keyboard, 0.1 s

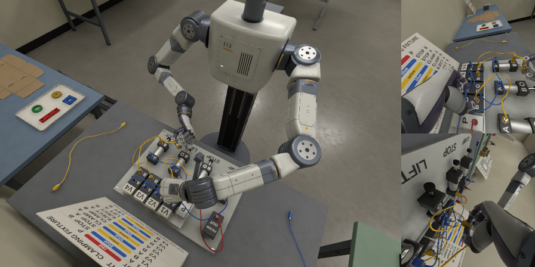R -76 767 455, -58 29 -76, 79 0 -61, 3, tips 19 34 106, 19 58 107, 6 45 63, -11 43 56, -23 42 51. L -72 746 280, 2 94 34, 100 0 -6, 21, tips 15 -22 124, 15 -72 125, 6 -43 74, -10 -40 67, -21 -39 60. Base. Camera 897, 3 82 57, 100 -3 0

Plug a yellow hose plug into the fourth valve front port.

R> d4 f7 w1 x3
